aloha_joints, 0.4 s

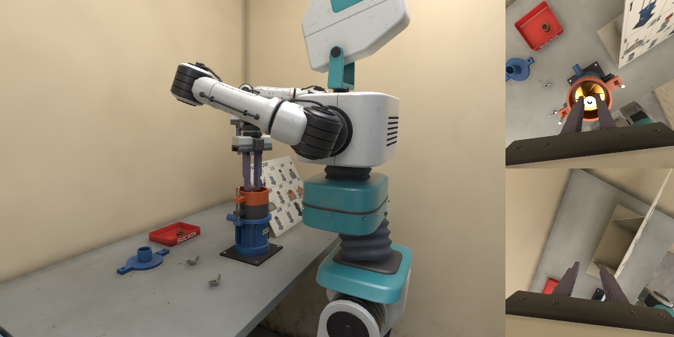R joints 115 37 -110 65 -70 95 -80, 566 -301 302, 0 0 -100, -97 -26 0, 50. L joints 111 13 -99 107 -72 81 66, 353 -7 229, 0 0 -100, -42 -91 0, 27. Torso joints 400. Base. Camera -191 880 457, 51 -84 -16, -85 -52 1
[1.932, 0.226, -1.725, 1.862, -1.250, 1.407, 1.152, 0.21, 2.010, 0.640, -1.912, 1.129, -1.228, 1.658, -1.390, 0.39, 0.400, 0.000, 0.000, 0.000]

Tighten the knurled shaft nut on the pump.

[1.847, 0.243, -1.642, 1.867, -1.313, 1.488, 0.280, 0.00, 2.009, 0.638, -1.913, 1.129, -1.228, 1.658, -1.388, 0.39, 0.400, 0.000, 0.000, 0.000]
